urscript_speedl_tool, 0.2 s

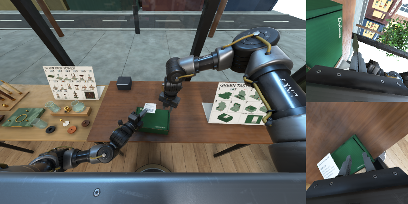R 91 535 363, 0 100 0, 84 0 -54, 34. L -49 530 340, 52 18 83, 2 -98 20, 0. Base. Head 0 52. Camera 696, 0 79 62, 100 0 0

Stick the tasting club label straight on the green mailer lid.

speedl(in_tool([0.000, 0.000, 0.000, 0.00, 0.00, 0.00]), a=5) # right
rq_move(176) # right
speedl(in_tool([-0.157, -0.083, -0.043, 0.07, -0.05, 0.00]), a=5) # left
rq_move(254) # left
set_base([0.000, 0.000, 0.00])
set_head([0.00, 0.00])
